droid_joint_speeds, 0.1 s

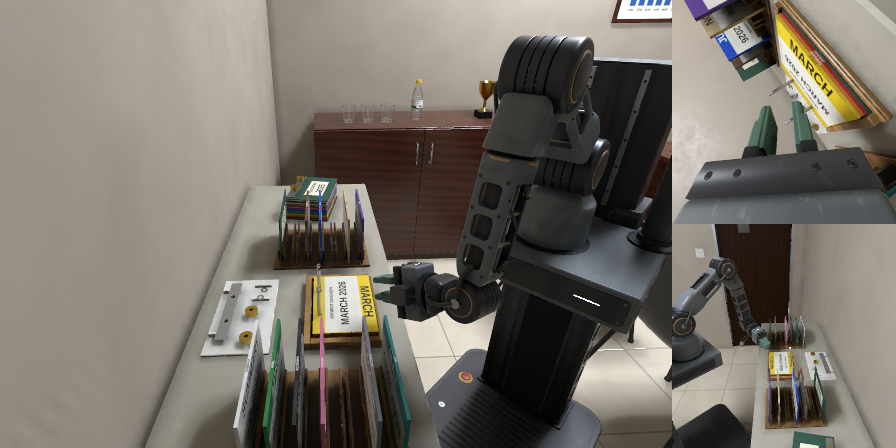R joints -1 46 122 -84 68 90, 414 -167 105, -1 -92 -39, 22 38 -90, 22. Torso joints 546. Base. Camera 908 212 569, -61 -64 -46, -72 70 -1

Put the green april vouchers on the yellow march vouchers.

[0.11, -0.22, -0.19, 0.59, -0.21, -0.15, 0.77, 0.000, 0.000, 0.000, 0.00]
